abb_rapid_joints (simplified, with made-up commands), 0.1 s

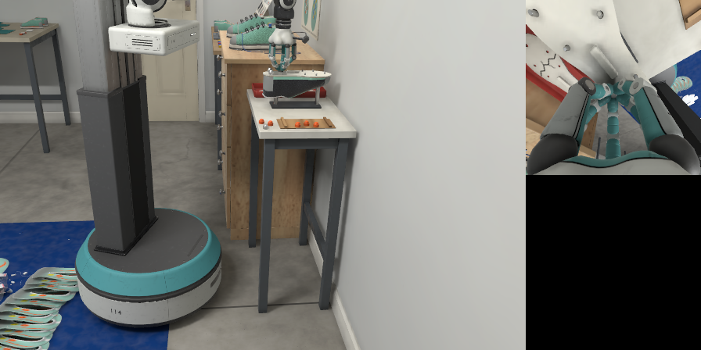R joints -33 31 111 0 38 -167, 481 277 970, 0 -1 -100, -94 -33 1, 8, tips 0 -11 144, 11 -5 144, 7 10 144, -8 10 144, -11 -4 144. Torso joints 772. Camera 830 -1531 1379, -20 88 -43, 97 23 3
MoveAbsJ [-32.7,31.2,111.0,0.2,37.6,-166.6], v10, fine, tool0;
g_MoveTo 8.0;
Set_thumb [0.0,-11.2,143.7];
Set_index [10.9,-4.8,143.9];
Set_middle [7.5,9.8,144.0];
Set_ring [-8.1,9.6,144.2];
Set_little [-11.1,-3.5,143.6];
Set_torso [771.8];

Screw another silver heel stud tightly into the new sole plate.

MoveAbsJ [-32.8,31.3,111.4,0.0,36.7,-153.4], v20, fine, tool0;
g_MoveTo 0.0;
Set_thumb [0.0,3.8,133.7];
Set_index [-12.1,4.2,125.9];
Set_middle [-7.6,-10.2,126.0];
Set_ring [7.9,-10.4,125.2];
Set_little [12.0,3.5,125.6];
